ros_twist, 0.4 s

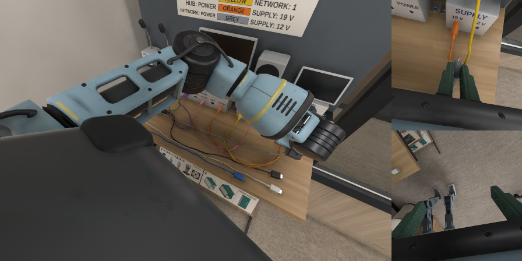R 433 -276 307, 0 0 -100, 0 -100 0, 110. L 613 41 71, 56 15 -82, 23 -97 -2, 11. Base. Head 44 50. Camera 175 54 511, 46 45 -77, 70 -71 0

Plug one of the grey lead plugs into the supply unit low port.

right_twist: {linear: {x: 0.000, y: 0.000, z: 0.000}, angular: {x: 0.00, y: 0.00, z: 0.00}}
right_gripper: {position: 0.110}
left_twist: {linear: {x: 0.139, y: -0.032, z: -0.068}, angular: {x: 0.00, y: -0.01, z: 0.01}}
left_gripper: {position: 0.000}
cmd_vel: {linear: {x: 0.000, y: 0.000}, angular: {z: 0.000}}
head: {pan: 0.00, tilt: 0.00}
